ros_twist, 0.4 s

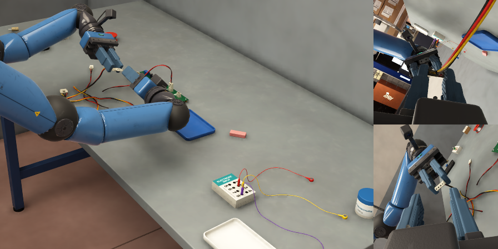R 629 72 149, -5 100 3, 66 5 -75, 38. L 614 173 140, 9 -93 -36, 92 21 -32, 22. Camera 42 -1247 859, 43 74 -51, 88 -48 4

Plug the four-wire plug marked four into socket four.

right_twist: {linear: {x: 0.002, y: -0.003, z: 0.002}, angular: {x: 0.00, y: 0.00, z: -0.01}}
right_gripper: {position: 0.038}
left_twist: {linear: {x: 0.053, y: -0.017, z: -0.016}, angular: {x: 0.80, y: -0.87, z: -0.33}}
left_gripper: {position: 0.000}
